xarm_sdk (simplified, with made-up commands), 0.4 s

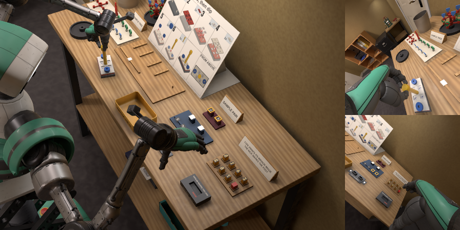R 364 -473 261, 0 0 -100, 100 0 0, 96, tips 15 -12 123, 21 106 124, 4 106 125, -13 107 122, -28 104 102. L 520 211 117, -1 1 -100, -12 -99 -1, 12, tips 15 -31 124, 25 -60 125, 6 -58 124, -10 -41 57, -22 -41 52. Base. Camera -128 -1064 1292, 41 52 -75, 79 -61 1
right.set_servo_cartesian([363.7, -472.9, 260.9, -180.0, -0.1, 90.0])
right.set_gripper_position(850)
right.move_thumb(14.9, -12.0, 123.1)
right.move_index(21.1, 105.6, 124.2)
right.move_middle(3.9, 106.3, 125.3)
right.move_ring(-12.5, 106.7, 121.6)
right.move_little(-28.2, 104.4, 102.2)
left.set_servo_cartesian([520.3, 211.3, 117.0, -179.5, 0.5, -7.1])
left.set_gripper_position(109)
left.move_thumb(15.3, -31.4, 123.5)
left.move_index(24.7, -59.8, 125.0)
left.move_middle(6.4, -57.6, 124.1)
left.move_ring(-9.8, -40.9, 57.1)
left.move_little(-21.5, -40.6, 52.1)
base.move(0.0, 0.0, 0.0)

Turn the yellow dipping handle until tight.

right.set_servo_cartesian([364.9, -471.8, 261.5, -180.0, 0.0, 90.0])
left.set_servo_cartesian([522.2, 218.3, 112.7, -180.3, 0.6, -60.5])
left.set_gripper_position(0)
left.move_thumb(17.3, -51.9, 116.5)
left.move_index(21.7, -47.9, 120.5)
left.move_middle(5.4, -51.6, 121.1)
left.move_ring(-10.2, -42.6, 55.8)
left.move_little(-21.4, -41.0, 51.1)
